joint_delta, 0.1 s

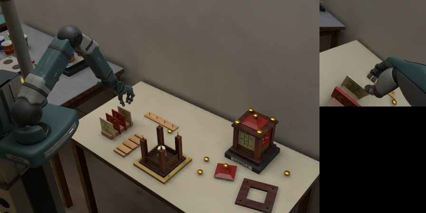R joints -81 51 105 -13 10, 131 576 148, -10 2 -99, 29 96 -1, 18, tips 15 30 124, 24 63 125, 6 63 125. Torso joints 753. Base. Camera 1083 -879 1361, -37 72 -59, 91 42 -7

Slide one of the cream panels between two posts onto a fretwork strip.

R485518501469526501t500500500i500499500m500500500 B500500500
